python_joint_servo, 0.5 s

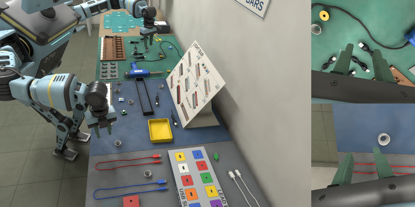R joints 137 50 -109 70 -79 85 -113, 613 -425 94, 0 0 -100, 76 65 0, 36. L joints 143 53 -109 86 -78 87 -4, 573 364 125, 0 0 -100, -58 -81 0, 36. Torso joints 303. Base. Camera 940 -931 770, -17 73 -66, 97 26 4
right.servo_j([2.390, 0.875, -1.896, 1.214, -1.385, 1.487, -1.967])
right.gripper.move(0.036)
left.servo_j([2.496, 0.917, -1.907, 1.507, -1.364, 1.523, -0.072])
left.gripper.move(0.036)
torso.move(0.303)
base.move(0.000, 0.000, 0.000)

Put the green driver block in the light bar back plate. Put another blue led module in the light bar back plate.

right.servo_j([2.390, 0.877, -1.895, 1.216, -1.384, 1.485, -1.967])
left.servo_j([2.497, 0.919, -1.908, 1.508, -1.365, 1.524, -0.072])
base.move(0.000, 0.033, -0.001)
